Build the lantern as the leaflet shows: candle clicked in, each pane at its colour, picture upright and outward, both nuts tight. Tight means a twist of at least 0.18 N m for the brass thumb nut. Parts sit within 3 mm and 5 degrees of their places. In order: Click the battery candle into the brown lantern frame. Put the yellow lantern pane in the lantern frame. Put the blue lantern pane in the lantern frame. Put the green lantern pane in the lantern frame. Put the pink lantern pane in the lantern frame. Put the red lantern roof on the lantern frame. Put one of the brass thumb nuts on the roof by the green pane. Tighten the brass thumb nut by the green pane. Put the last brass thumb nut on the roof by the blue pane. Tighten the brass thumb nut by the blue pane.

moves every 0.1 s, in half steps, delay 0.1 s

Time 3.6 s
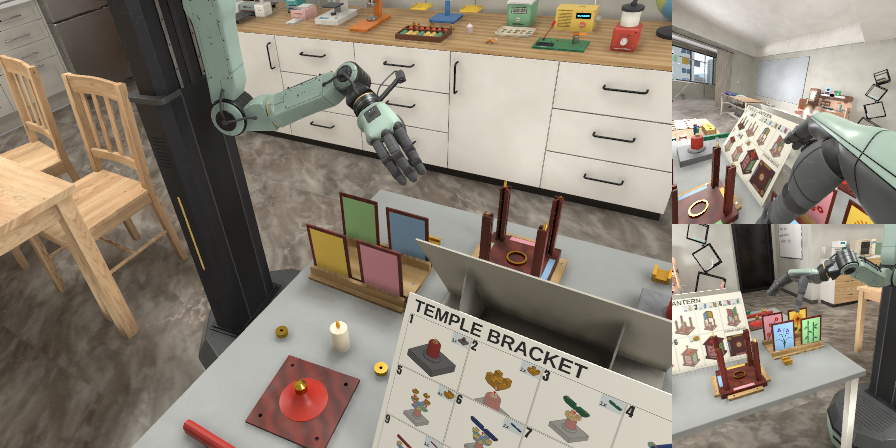C537 R528645482549579463492462408115t519487648i527625649m505626650r484626645e419636555

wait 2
Ri501500500m501500500r500488501
Ri502500500m502500500r500451492
Ri503500500m502500500r502431465
Rm502500500r503444438
Rr504476447
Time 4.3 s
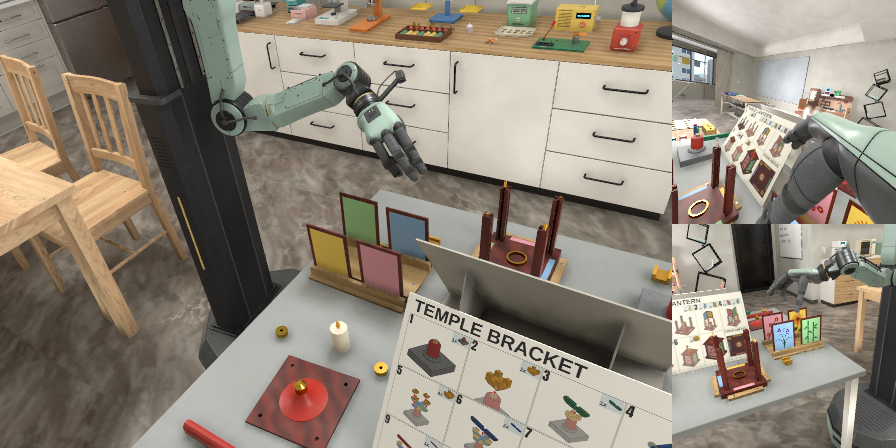C537 R528645482549579463492462408115t519487647i530625649m507626650r486553607e419636555

hold
hold
R497500497i500499500
R487504479502500504500t500504501i500494501m500496500
R472508460500500508500t500507501i500491501m500493500
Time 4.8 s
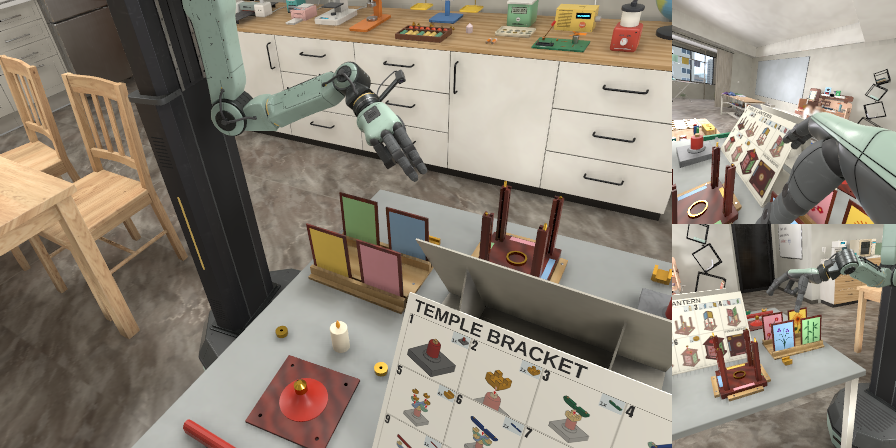C537 R526645479548580464493462408113t520490648i530620650m508623650r487549580e419636555

R457512441499498513500t500509501i500490500m500490500
R444514426498494514500t500510500i500490500m500490500
R438510417499494516500t500510500i500490500m500490500
R436508419498492517500t500510500i500490500m500490500
R438508423501492517500t500510500i500490500m500489500
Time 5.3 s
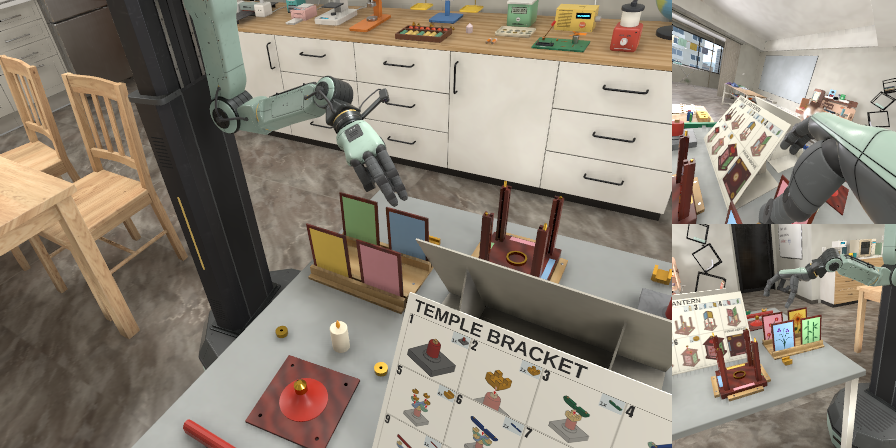C537 R510649459538586467505462408080t520506649i530603650m508606650r487549580e419635558

R438510423503492517500t500511500i500496500m500489500
R439514419505490518500t500504500i500496500m500495500
R439522416508490521500t500503500i500497500m500496500
R442532416511492521500t499500500i501500500m500499500
R445540418513492521500t500512499i500495500m500493499r500500498
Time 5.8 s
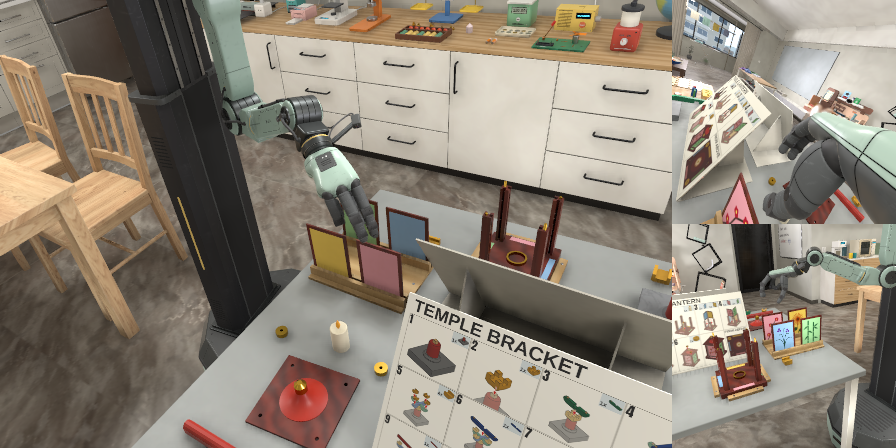C537 R493656437525594478520473406065t519513649i531598650m508597650r487549580e428636551

R449550420513492521500t500501500i500499500m500499500r500500499
R453558424514492524500t500499500
R459566435516492523500t500497500
R468572446519492523500
R480562462516494521500
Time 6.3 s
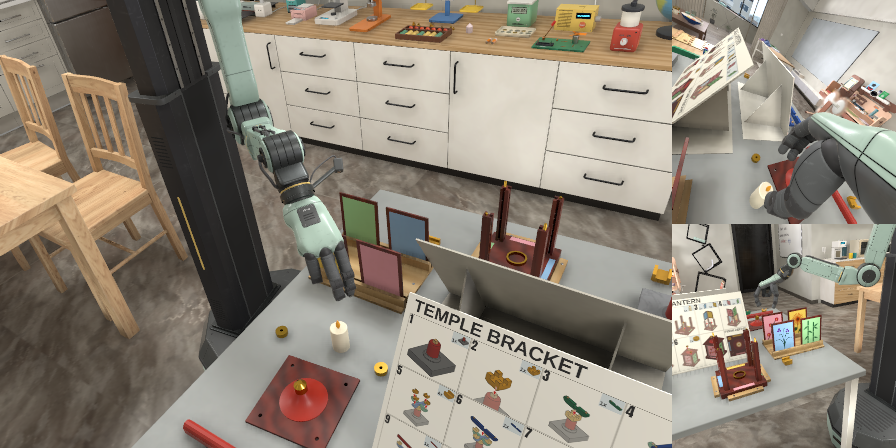C537 R481672420507600494531492405061t519516649i531596650m508597650r487549579e434633530

R492544482510496515500
R498524496506498508500
R500510500
hold
hold
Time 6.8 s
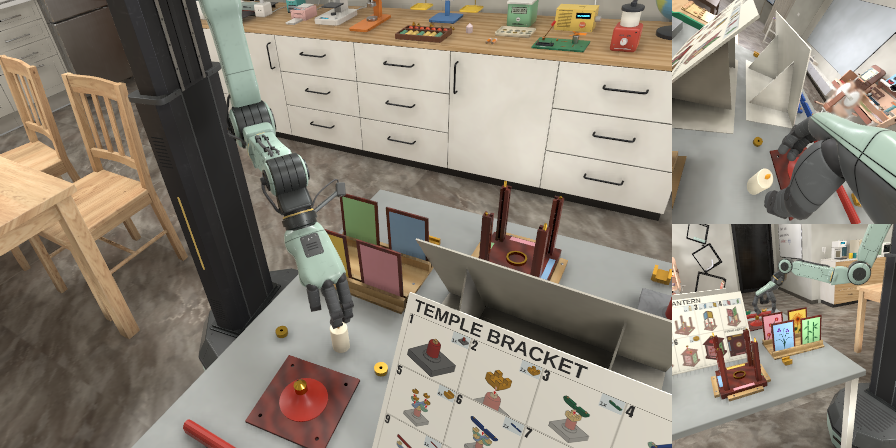C537 R480679418500600500533500406061t519516648i531596650m508597650r487549579e436631525

hold
R501522496
R504546493t500502500i500498500m500498500
R503558494t500505500i500495500m500495500
R503560497500498500500t500505500i500495500m500495500
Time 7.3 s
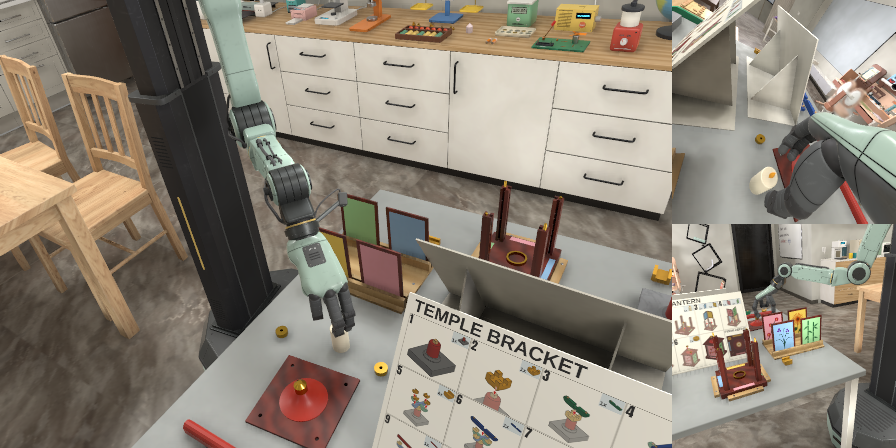C537 R480687417500600500533500406057t520518648i531594650m508594650r487549579e436631524

R500554500t500504500i500495500m500495500
R499540501t500499500i500499500m500499500
R499522501t500507499i500496499m500497499r500500499
Rt500501500i500498500m500499500r500500501
Rt500501500i500499500
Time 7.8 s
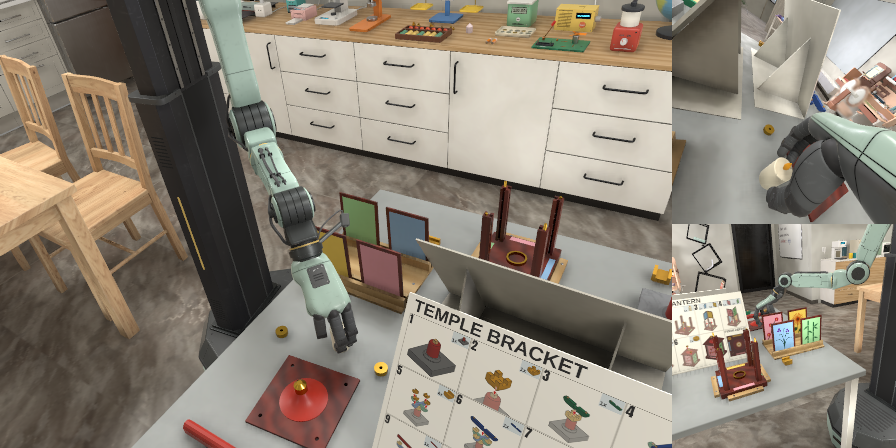C537 R480696417500600500534500406046t520524648i531588650m508589650r487549579e436631524

Rt500508499i500495499m500495499r500500498
Rt500500501i500499500m500499500r499500500
Rt500502500i500497500m500497500r500500501
Rt500502501i500497501m500496501
Rt500504500i500496500
Rt500504500i500495500m500495500
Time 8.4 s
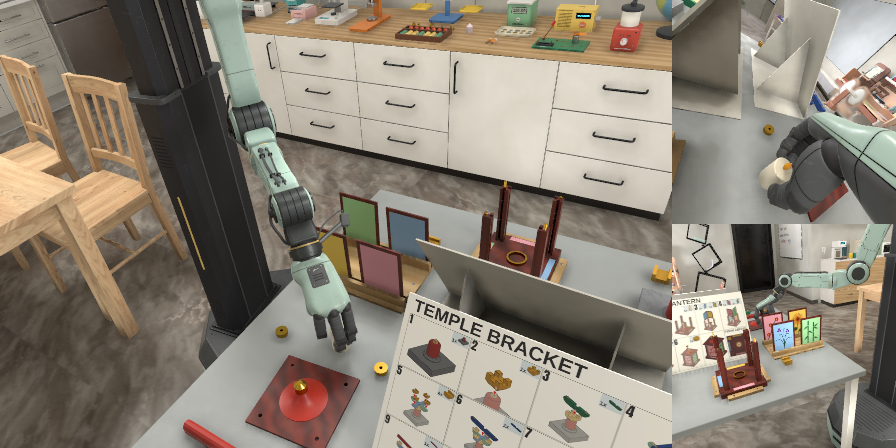C537 R480696417500600500534500406035t520529649i531583650m508583650r487549580e436631524

Rt500505500i500495500m500495500
Ri500495500m500495500
Rt500499500i500501500m500495500
Rt500505499i500497499m500498499
Rt501517496i499492498m500494497r500500497
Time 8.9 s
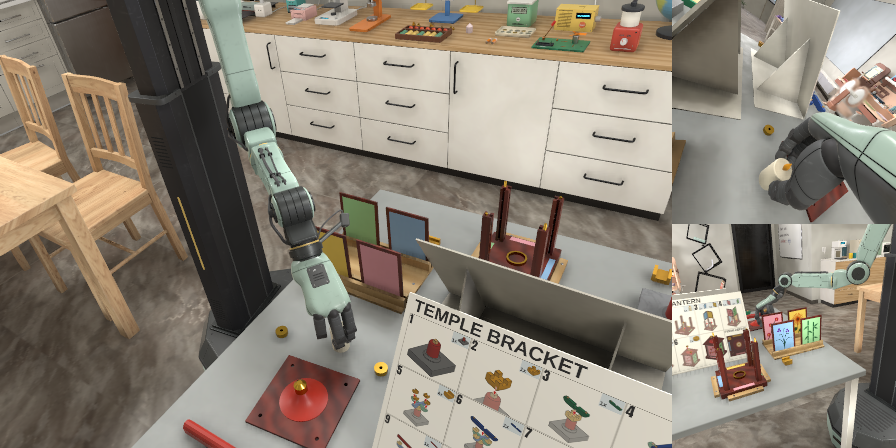C537 R480696417500600500534500406030t520530649i531580650m508578650r487549580e436631524

Rt502523494i499489497m500492496r500500496
Rt502521494
Rm500491497r500500496
Ri498489497
Rr500500497
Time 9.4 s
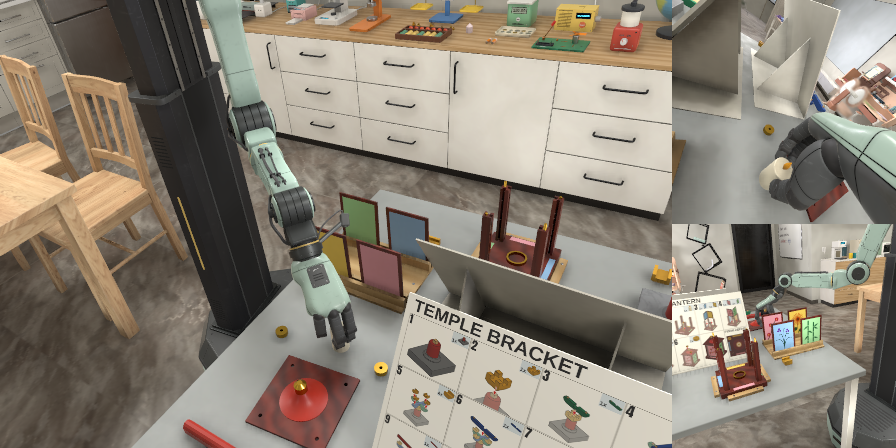C537 R480696417500600500534500406027t520533648i531579650m508578650r487549574e436631524

Rr500500497
R500496500
R500474500t502521494i498488497r500501497
R501448501m499490496r500501497
R507424507500498503500t502523494i498487497m499489496
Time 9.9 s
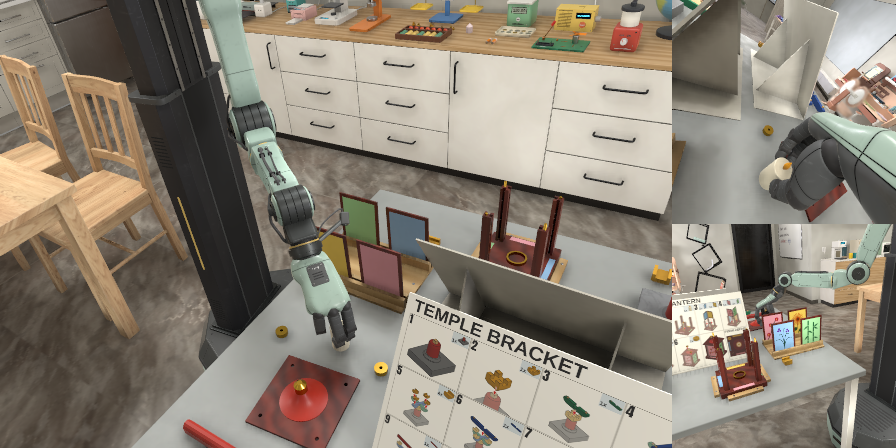C537 R480692417500600500534500406027t520533648i531580650m508578650r487549570e436631525

R513406515499496504500t502526492i498486496m499488495r499501498
R526402527499492504500t503528491i498485495m500488495r499502499
R540410540500490503500
R553420549499486501500
R563428553500482500500i498485496
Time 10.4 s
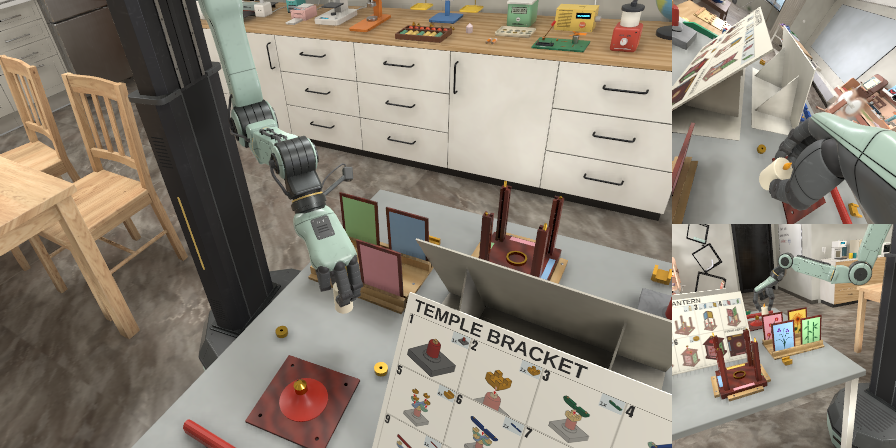C537 R487668423498600498540499408026t520533649i531579650m508577649r486552568e438632527

R571436553501478499500
R578442548501476499500
R584448545501472499500
R589452542500468497500
R593458541500468497500
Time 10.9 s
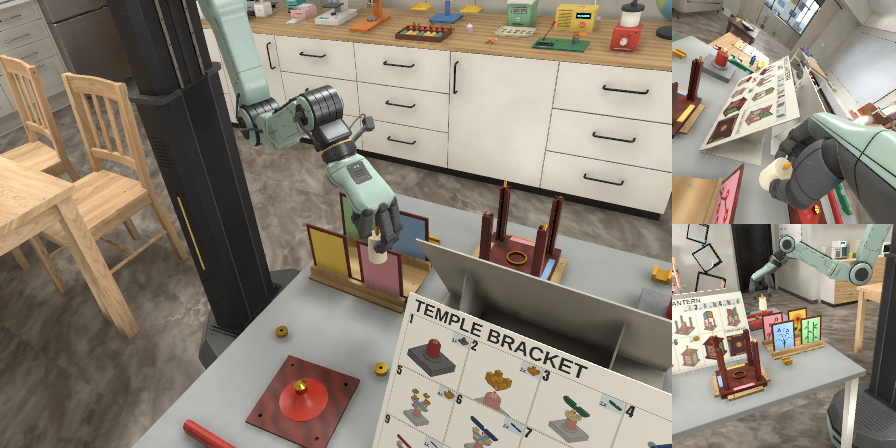C537 R511650438500600496562497422026t520533649i531579650m508577649r486552568e445630525

R598462539500468497500
R599470537501468499500
R600478536501470499500
R602484535501472499500
R602488535501474499500
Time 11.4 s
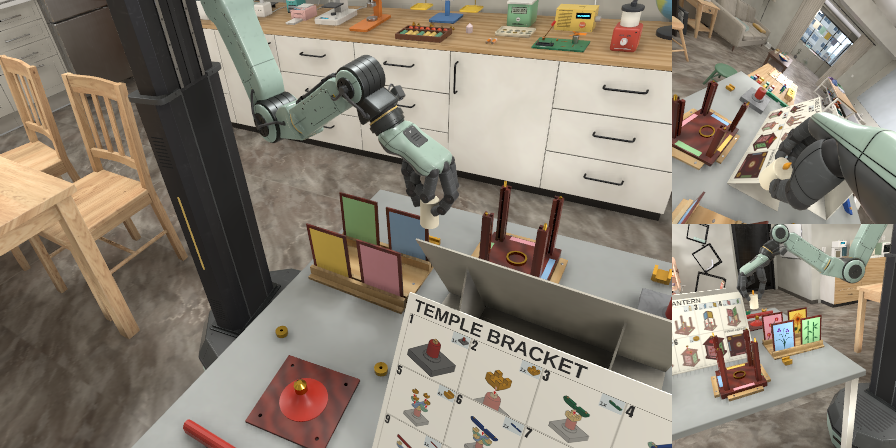C537 R536643447501600496581497441026t520533649i531579650m508577649r486552568e458625519

R603494536501478499500
R605502537503480500500
R603510539503482500500
R600516539501486501500
R593520541501490501500
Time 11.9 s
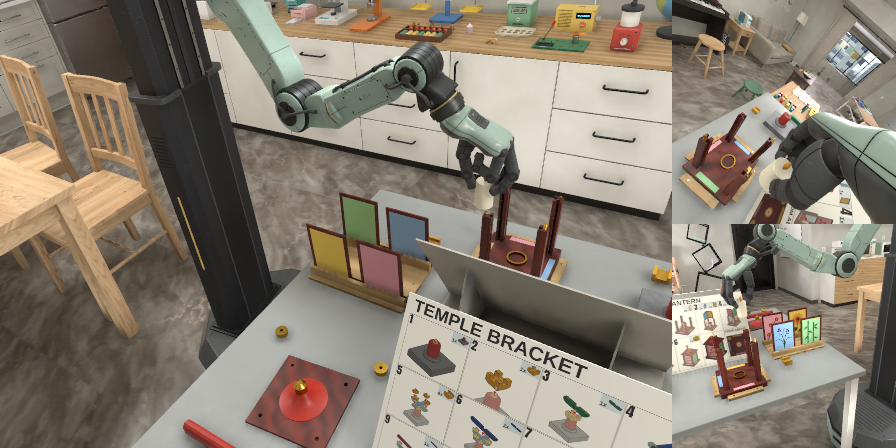C537 R567644458500600499591500459026t520533649i531579650m508577649r486552568e473616516

R586522539500494500500
R565520530501496499500
R542516520
R519510509500498497500
R506504503
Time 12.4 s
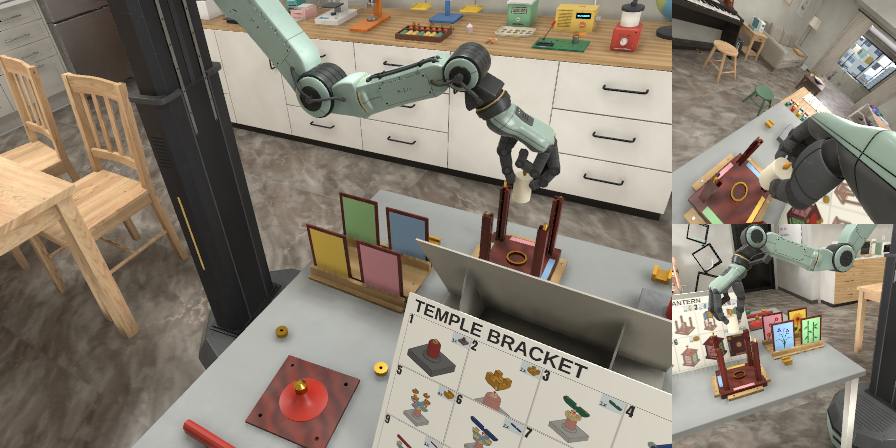C537 R582649465499600500593501463026t520533649i531579650m508577649r486552568e482611517

hold
hold
R500518500
R500540500
R500560500
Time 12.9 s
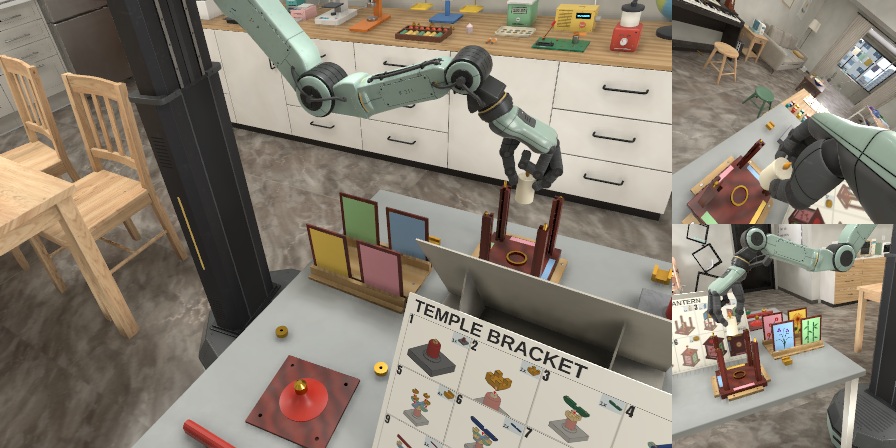C537 R582653465500600500593500463026t520533649i531579650m508577649r486552568e481612518

R501574501
R501584501
R500588500
R500582500
R500572500
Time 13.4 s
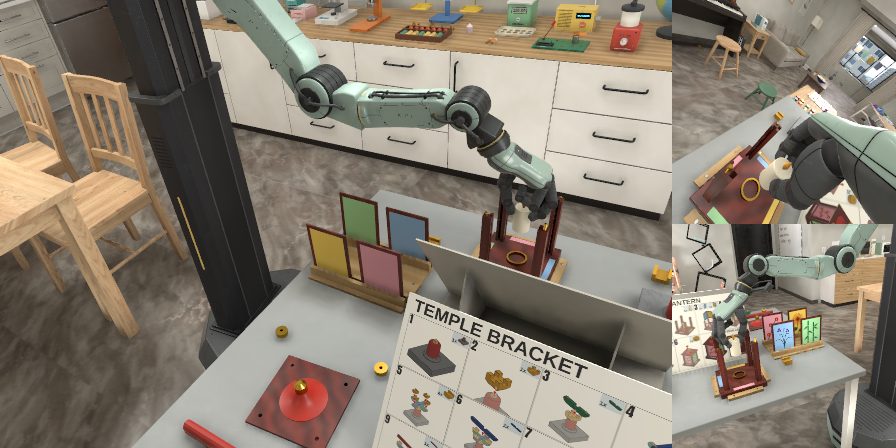C537 R583675465499600500593501463026t520533649i531579650m508577649r486552568e481613518

R500552500
R500534500
R500518500
R500508500
hold
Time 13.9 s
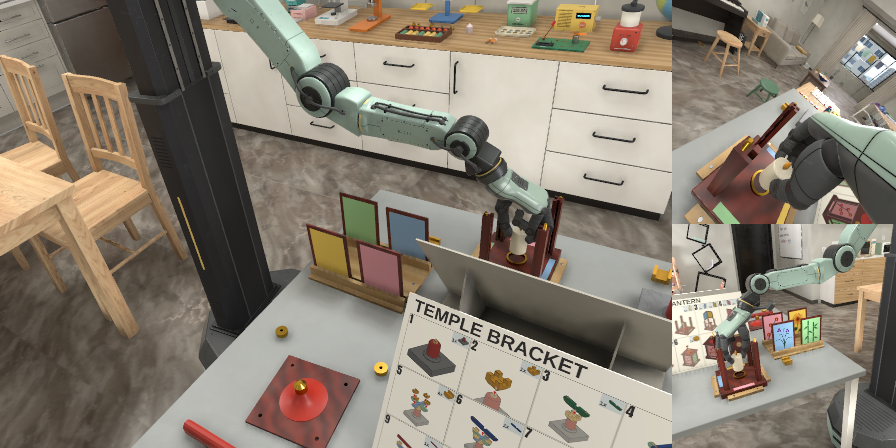C537 R583684465500600500593500463026t520533649i531579650m508577649r486552568e482612518

hold
hold
R499502501
R499506501
R500510500
R500510500
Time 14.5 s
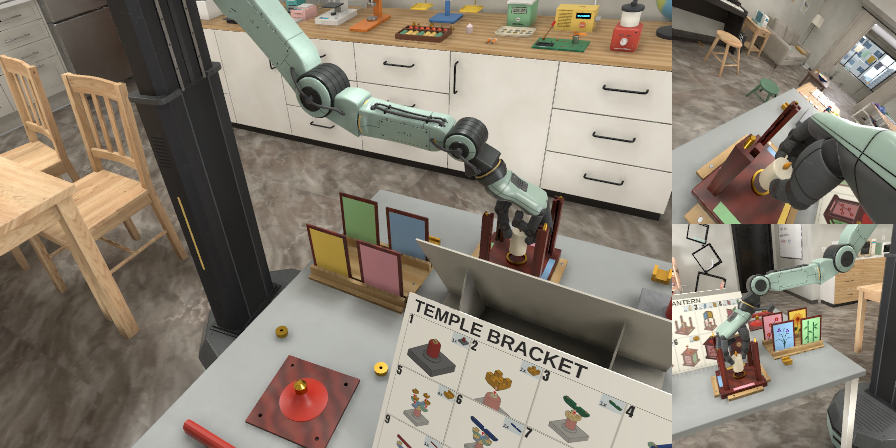C537 R583685465500600500593500463026t520533649i531579650m508577649r486552568e482612518

R500510500
R501508501
R501508501
R500510500
R500510500
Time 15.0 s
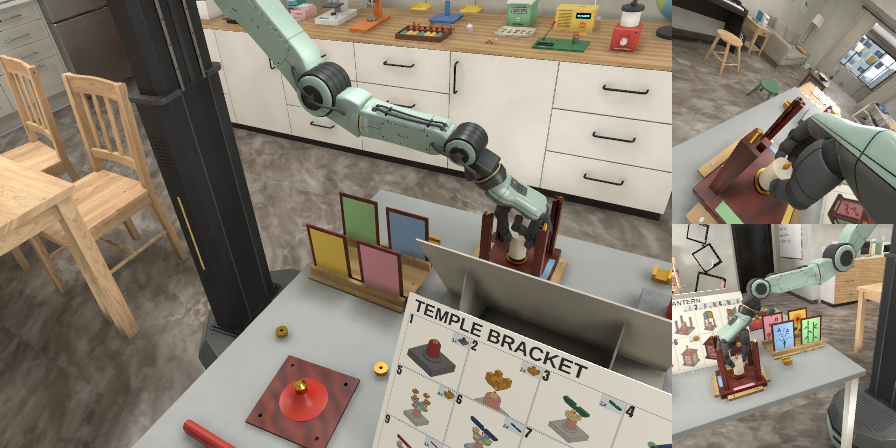C537 R583688466500600500593500463026t520533649i531579650m508577649r486552568e482611517

R500510500
R500508500
R499510501
R499510501
R500510500
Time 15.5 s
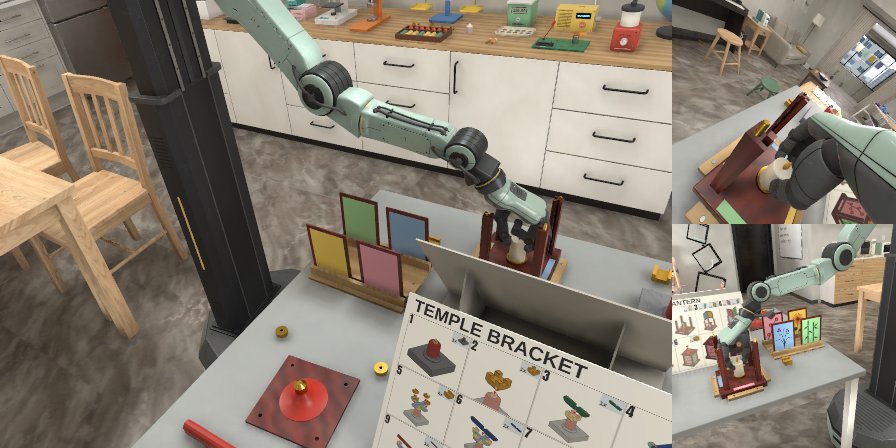C537 R583691466500600500593500463026t520533649i531579650m508577649r486552568e483610517

R500512500
R499516501
R499520501
R499524501
R499526501
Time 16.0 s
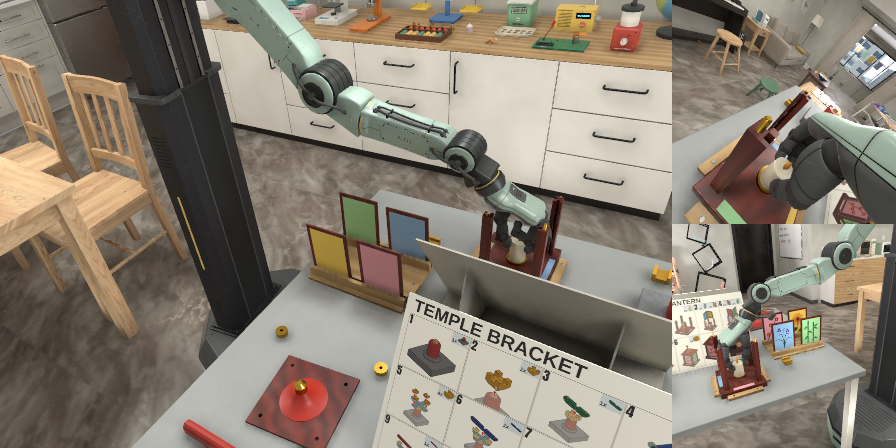C537 R583691465500600499593499463026t520533649i531579650m508577649r486552568e484609516

hold
hold
R499512501
R497502503t502522494i498490497m499491497
R499502501t501507498i499496499m500497499
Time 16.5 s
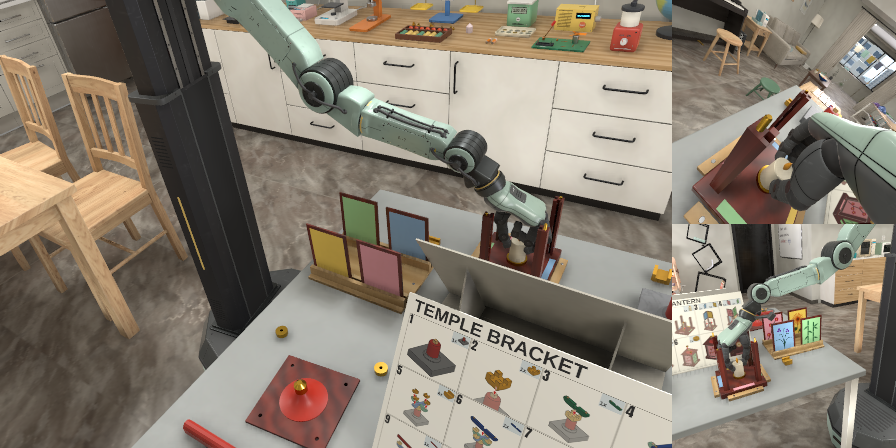C537 R583691465500600500593500463026t520532649i531579650m508577649r486552568e483610517

Rt500499500i500499500m500500499
Ri500501500m500501500
Rt501500500
Rt500499500i500501500m500501500
Rt500497500i500503500m501503500
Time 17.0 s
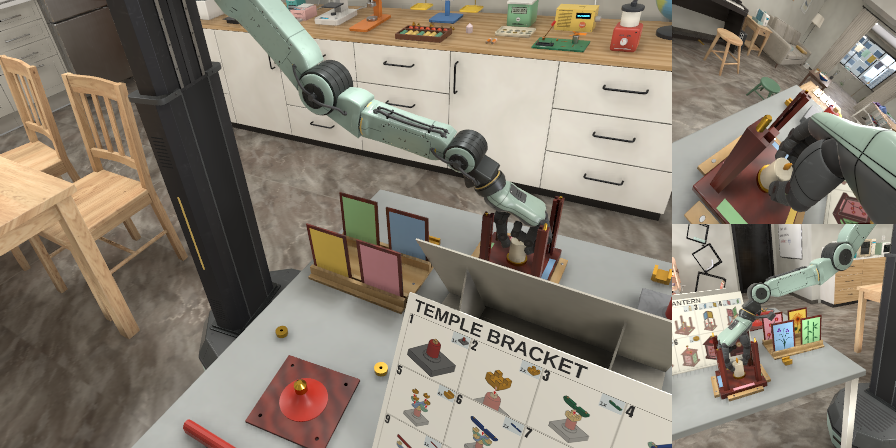C537 R583691465500600500593500463032t519529649i531581650m508579649r486552568e483610517

Rt500494500i500507500m501508500r500499503
Rt500494500i500508500m500511500r500499506
Ri500505500m500507500r500499506
Rm500502500r500499506
Rr500499505
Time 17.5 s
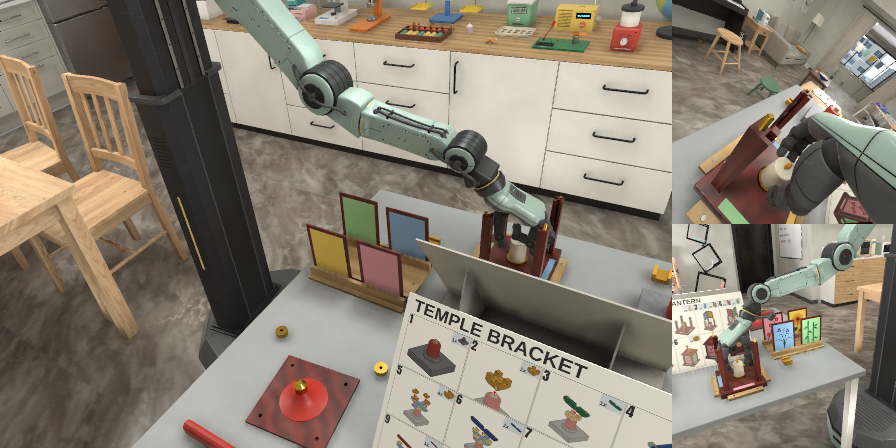C537 R583692466500600500593500463047t519523649i531589650m509589649r486550575e483610517

R500496500r501498505
R500480500
R499462501
R500442500
R500426500t500502500i500497500m500499501
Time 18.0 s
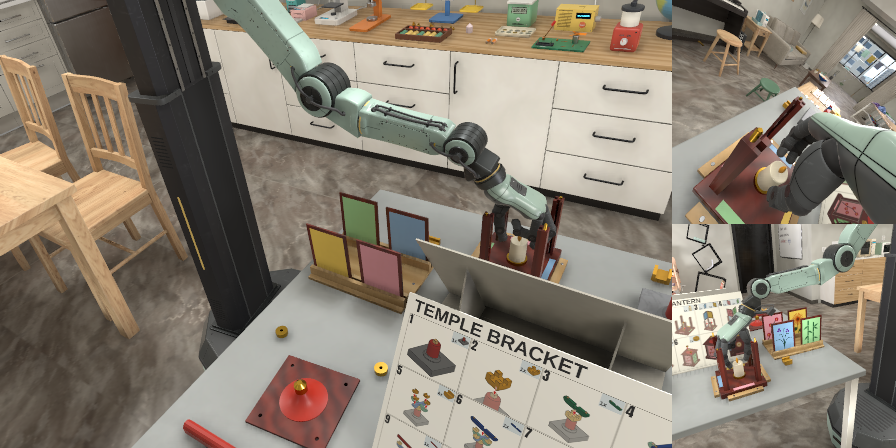C537 R583684466500600500593500463047t519523649i531589650m509589649r487548580e481612518

R500416500t500505500i500494500m500496501
R500414500m500495500
R503418500t500504500m500495500
R501428499t500506499i499496499m499496499r500500499
R501446499t500500501i500499500m500499500r499500500
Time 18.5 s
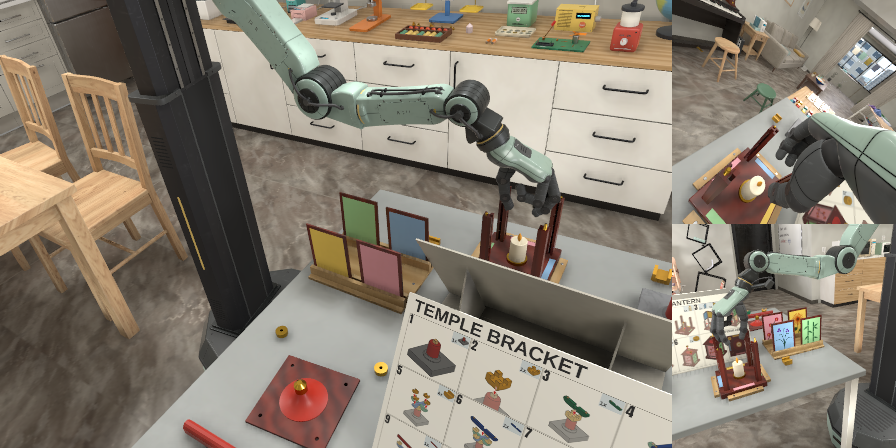C537 R583660466500600499593499463032t520531648i531581650m508582650r487548579e480613519

R501464499t500500501
R500482500t500499500
R500494500
hold
hold
R500498500
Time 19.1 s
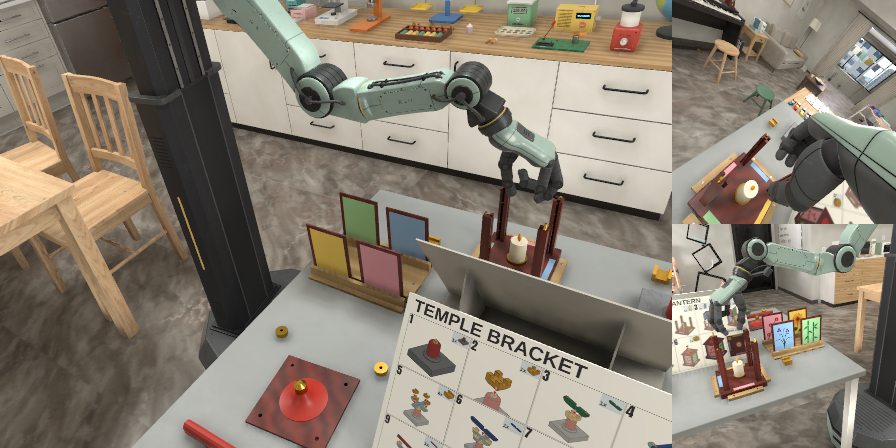C537 R583656466500600500593500463034t519529648i531582650m509583650r486548580e481612518

R500490500e500490500
R500476500e500474500
R500460500e500462500
R499450501e501458499
R499450501e501458499
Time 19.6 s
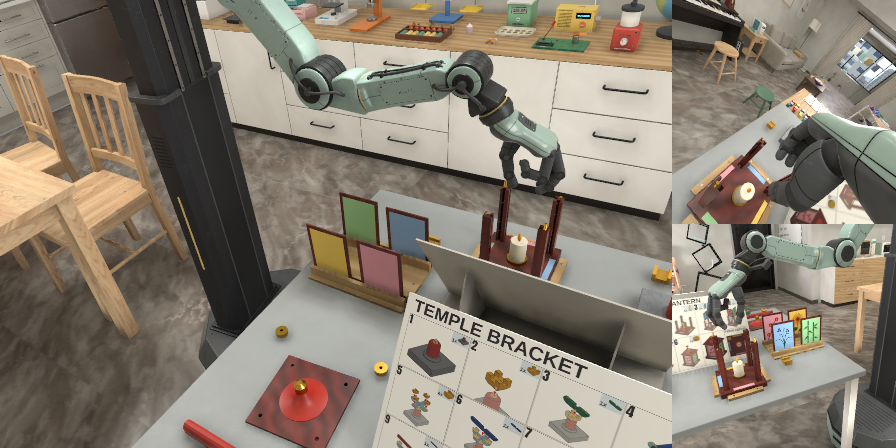C537 R583648466500600500593500463034t519529648i531582650m509583650r486548580e481605518

R500456500e501458499
R500460500e501458499
R500462500e500458500
R500472500e499460499
R500486500e499476499
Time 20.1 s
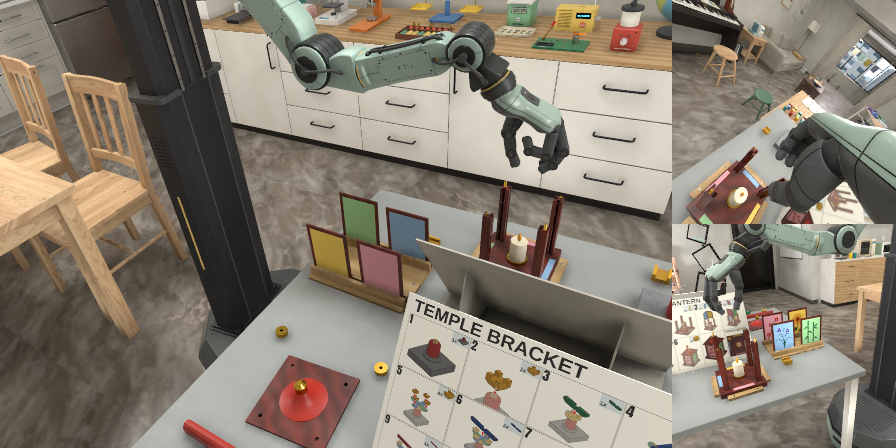C537 R583637466500600500593500463034t519529648i531582650m509583650r486548580e481593518

hold
hold
hold
hold
R497498500498504493500
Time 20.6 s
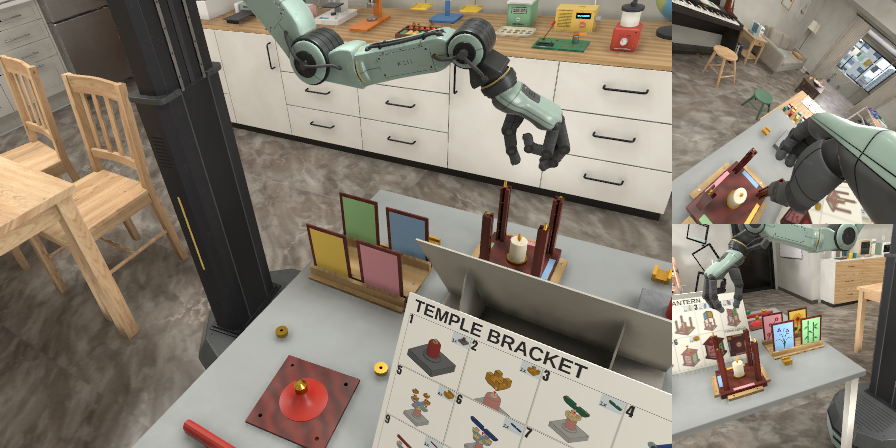C537 R583637465501600500593499463034t519529648i531582650m509583650r486548580e481593518

R492500500497510486500
R476506499494516480500
R457508499492522476500
R435510502492526476500
R418514503491530478500
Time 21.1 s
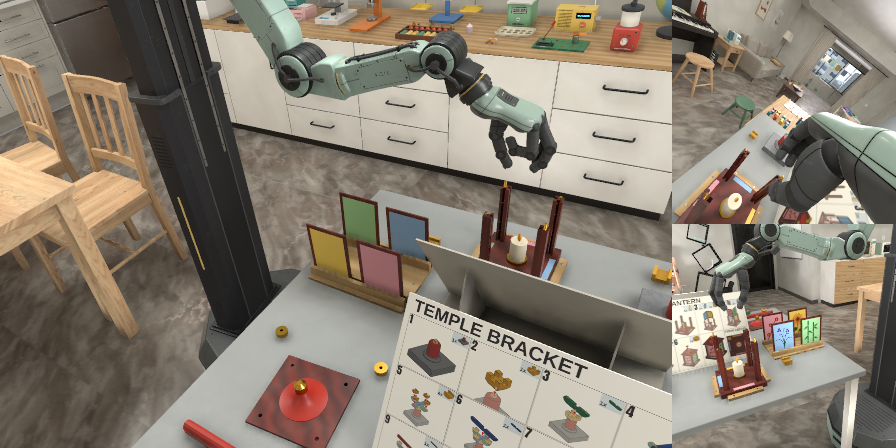C537 R575638465518598492584481448034t519529648i531582650m509583650r486548580e466605527

R405520502489532482500
R398522501491534486500
R394524500493534490500
R392524498494536495500
R394524497497536497500
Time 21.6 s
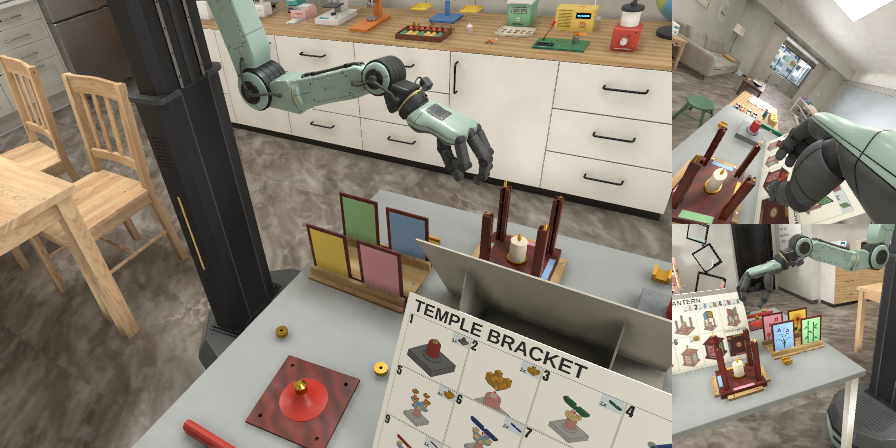C537 R547644465525594478560467427034t519529648i531582650m509583650r486548580e440615543

R395524498499536499500
R395526498497538500500
R397526497499538501500
R399524497500538503500
R402524499502540507500
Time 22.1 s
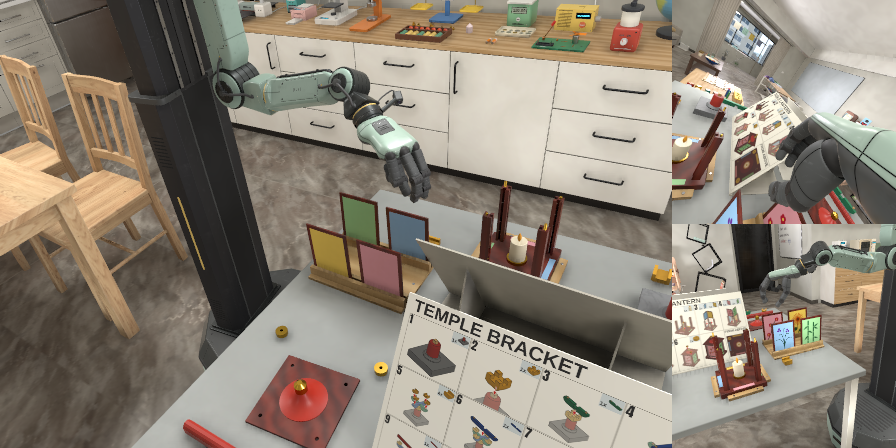C537 R518650464518594470531466411034t519529648i531582650m509583650r486548580e424616554

R412524500502538510500
R421520500503538511500
R429518500506538514500
R438518499508536515500
R448516498510534515500
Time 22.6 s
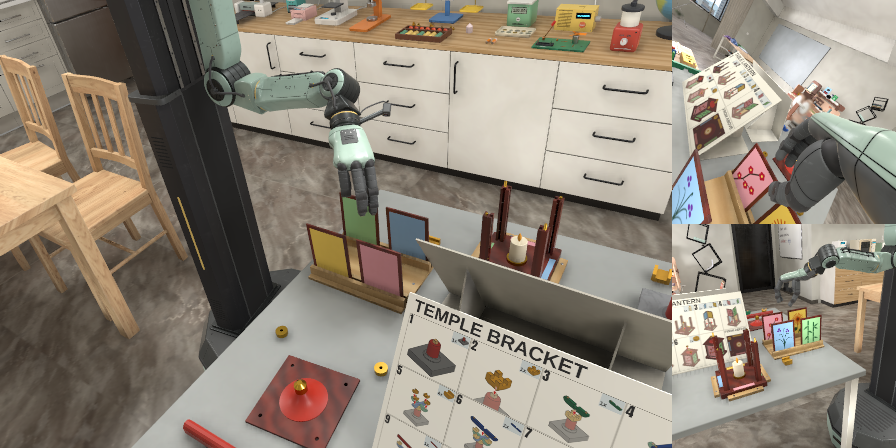C537 R496656464498596471502471404034t519529648i531582650m509583650r486548580e420616557

R456514497512534517500
R463512498513534515500
R469510498516534515500
R476508497518532516500
R480508495519532515500
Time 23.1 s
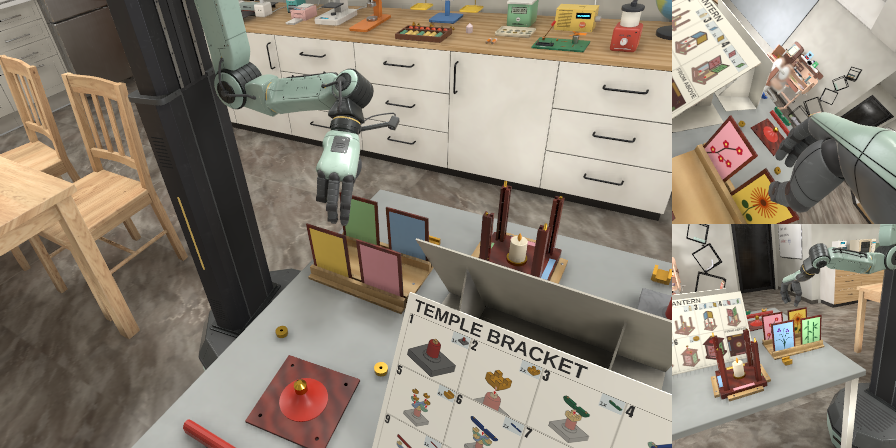C537 R485659465478597490472484405034t519529648i531582650m509583650r486548580e430616550

R483506495520532513500
R488506495522530512500
R493506496523528510500
R496504496522526509500
R497502494516520507500
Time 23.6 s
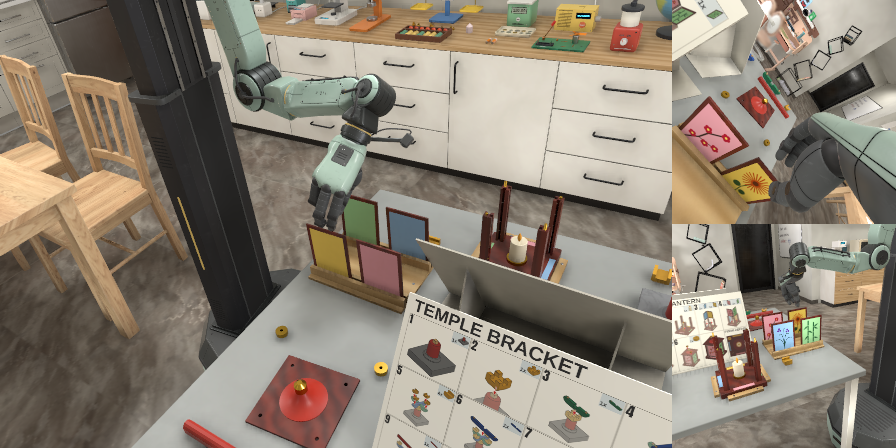C537 R482661465470594514450497413034t519529648i531582650m509583650r486548580e444614539

R497500497510512504500
R497500500506506503500
hold
hold
hold
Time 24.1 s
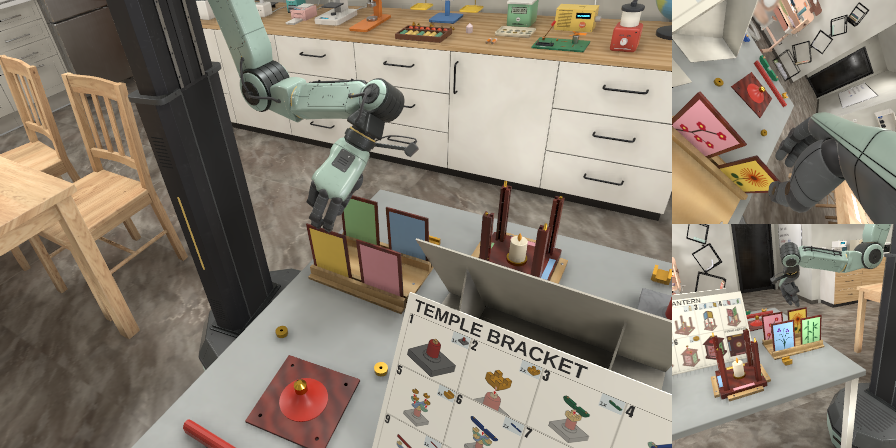C537 R481661465469593521445500417034t519529648i531582650m509583650r486548580e447613536

R496516502
R490532505t500501500i500497500m500498500
R486544506t500505500i500494500m500495500
R483546506i500494500m500495500
R486540506t500504500m500495500
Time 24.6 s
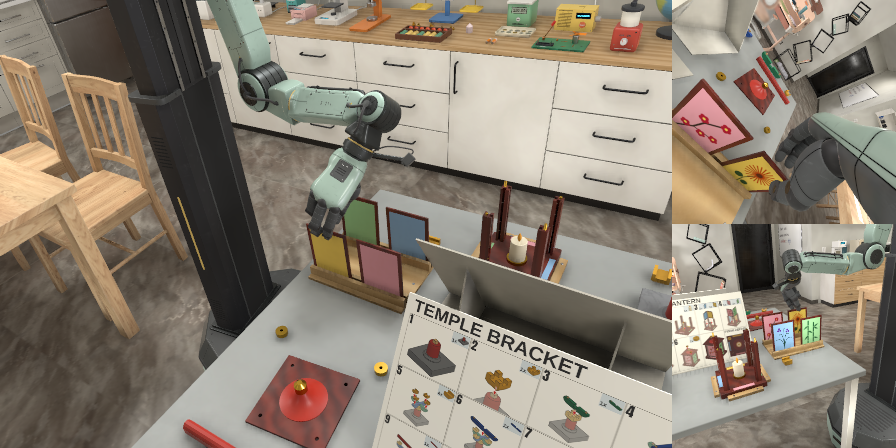C537 R478670466469593521445500416025t520533648i531577650m509578650r486548580e444613537

R490528505t500504500
R496516502t500502499i499498499m500498499
Rt500499500i500499500m500499500
Rt500499500
Rt500504499i500498499m500498499r501501499
Rt500500501i500498500m500499500r501500500
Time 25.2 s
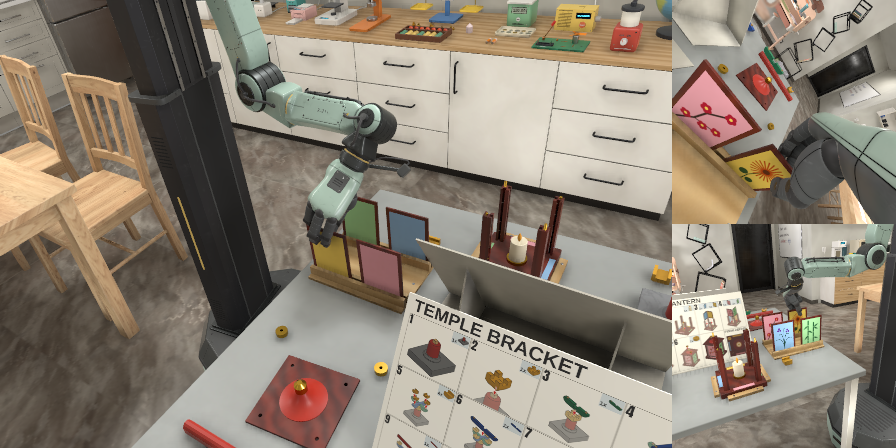C537 R477674466469593520445500416020t520535648i531575650m509575650r486548580e443614538

Rt500503500i500496500m500496500
Rt500503501
Rt500504500i500495500m500495500
Rt500504500i500495500m500495500
Rt500505500i500495500m500495500
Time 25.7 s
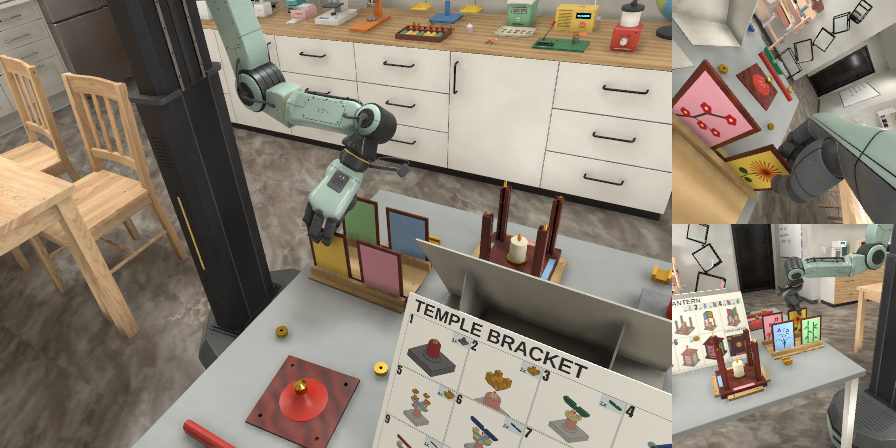C537 R477674466469593520445500416008t520541649i531568650m509568650r487548580e443614538

Ri500495500m500495500
Rt500504500i500496500m500495500
Rt500501500i499499500m500499500
Rt500506498i499498499m499499499r500500499
Rt501512496i499496498m499497498r500500496
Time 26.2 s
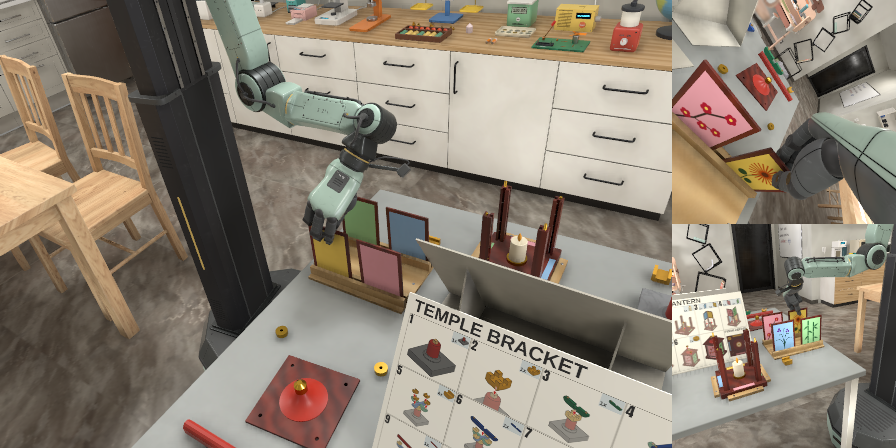C537 R477674466469593520445500416002t520543649i531564650m509564650r487548580e443614538

Rt501513495i499494497m499495497
Rt501511496r500500496
Rt501512496i498493497m500494497r500500497
Ri498493498r500500497
Rr500500497
